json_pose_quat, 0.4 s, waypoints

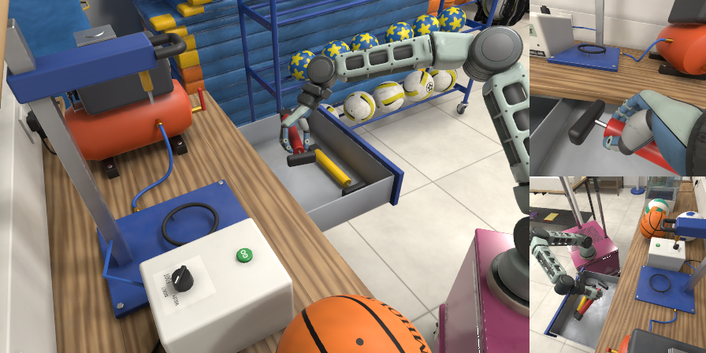R 907 -152 919, -28 45 -85, 87 49 -3, 27, tips 12 18 105, 17 58 105, 3 58 105, -11 57 102, -23 57 92. Camera 671 673 1576, 29 -69 -66, -94 -32 -8
{"arm": {"position": [0.907, -0.152, 0.919], "rotation": [0.242, -0.491, -0.828, -0.127], "gripper": 0.027, "thumb": [0.012, 0.018, 0.105], "index": [0.017, 0.058, 0.105], "middle": [0.003, 0.058, 0.105], "ring": [-0.011, 0.057, 0.102], "little": [-0.023, 0.057, 0.092]}}

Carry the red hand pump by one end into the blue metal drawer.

{"arm": {"position": [0.904, -0.155, 0.833], "rotation": [0.239, -0.419, -0.869, -0.109], "gripper": 0.013, "thumb": [0.013, 0.048, 0.094], "index": [0.017, 0.042, 0.100], "middle": [0.004, 0.050, 0.102], "ring": [-0.010, 0.053, 0.101], "little": [-0.023, 0.056, 0.092]}}
